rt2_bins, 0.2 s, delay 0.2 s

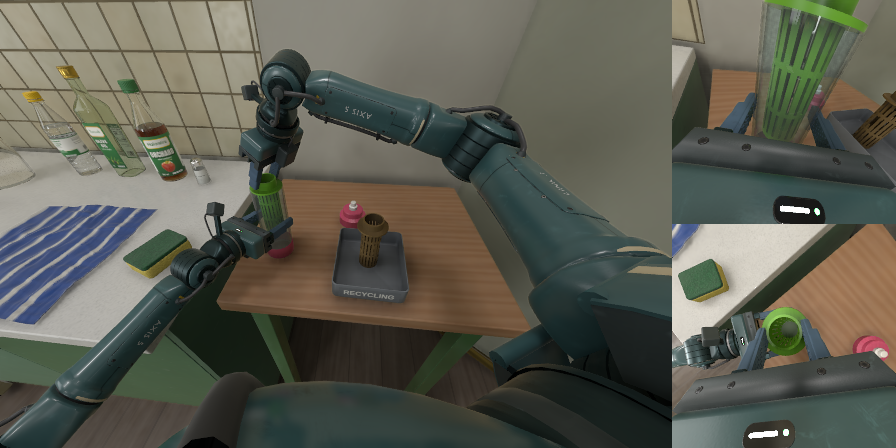R 564 -51 226, 38 27 -88, 59 -81 0, 46. L 569 -54 110, 61 -78 -12, -79 -61 1, 72. Base. Head -22 41. Camera 108 -31 467, 70 -28 -66, -37 -93 0

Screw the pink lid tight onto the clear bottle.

0 128 128 128 128 127 128 120 128 128 128 128 128 128 102 128 128 128 128 128
